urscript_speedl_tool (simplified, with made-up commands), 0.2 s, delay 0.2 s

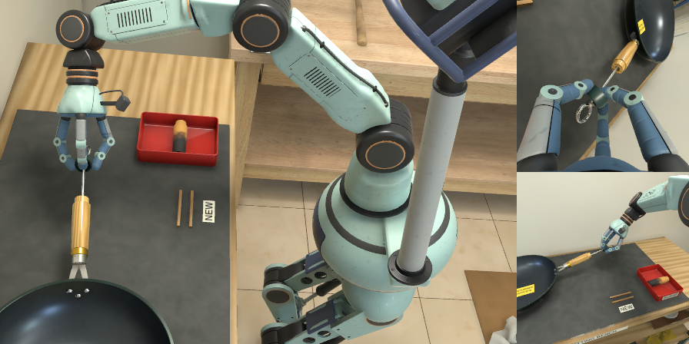R -218 949 900, 9 73 -68, -81 -34 -47, 16, tips 0 -25 146, 1 0 143, -20 12 146. Base. Camera 1102, 9 72 69, 99 -13 0

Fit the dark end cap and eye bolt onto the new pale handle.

speedl(in_tool([0.039, 0.022, 0.067, 0.01, -0.03, 0.01]), a=5)
rq_move(252)
set_thumb([0.000, 0.000, 0.000])
set_index([0.000, 0.000, 0.000])
set_middle([0.000, 0.000, 0.000])
set_base([0.000, 0.000, 0.00])
